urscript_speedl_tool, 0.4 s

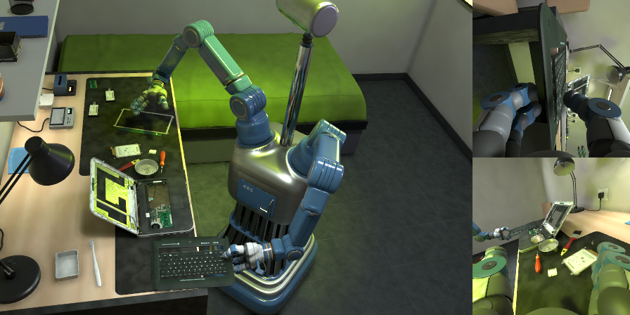R -251 1169 1577, -11 12 -99, -95 29 14, 115, tips 0 -72 116, 15 70 117, -15 70 117. L 100 1320 952, -97 21 -15, -21 -98 -3, 31, tips 0 27 116, 15 -27 117, -15 -25 118. Camera 1324, 6 67 74, 100 -9 0

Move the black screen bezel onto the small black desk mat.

speedl(in_tool([0.000, 0.000, 0.000, 0.00, 0.00, 0.00]), a=5) # right
rq_move(0) # right
set_thumb([0.000, 0.000, 0.000]) # right
set_index([0.000, 0.000, 0.000]) # right
set_middle([0.000, 0.000, 0.000]) # right
speedl(in_tool([0.000, 0.000, 0.000, 0.00, 0.00, 0.00]), a=5) # left
rq_move(218) # left
set_thumb([0.000, -0.014, 0.000]) # left
set_index([0.000, 0.012, 0.000]) # left
set_middle([0.000, 0.015, 0.000]) # left
